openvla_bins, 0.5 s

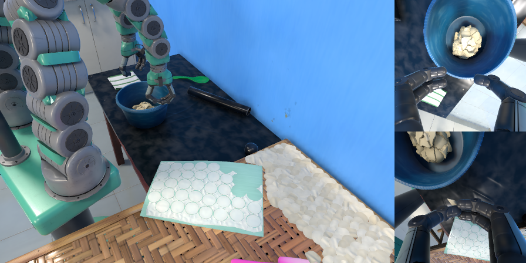R -140 -113 1094, 0 76 65, 98 -13 16, 0, tips 0 -7 129, 12 3 130, -12 3 131. L -274 -256 1204, 0 76 65, -54 55 -64, 45, tips 0 31 130, 12 -30 131, -12 -30 131. Camera 794, 0 -76 -65

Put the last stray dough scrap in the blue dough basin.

81 89 175 128 128 128 0 128 128 128 128 128 128 128 128 128 79 70 169 128 128 128 91 128 128 128 128 128 128 128 128 128
